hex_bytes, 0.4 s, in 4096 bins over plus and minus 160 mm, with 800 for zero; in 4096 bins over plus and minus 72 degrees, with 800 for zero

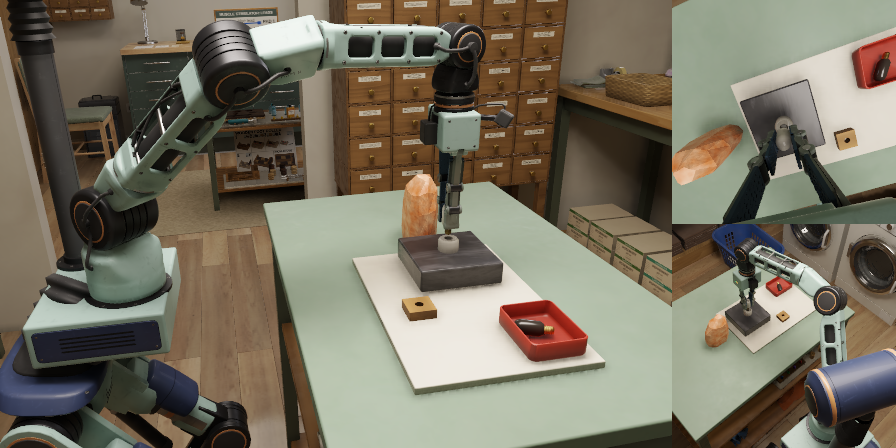R 183 376 951, 0 100 1, 13 1 -99, 22. Base. Camera 499, -1 38 93, 100 3 0

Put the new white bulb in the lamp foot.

8118098A1800800800EA0800800800
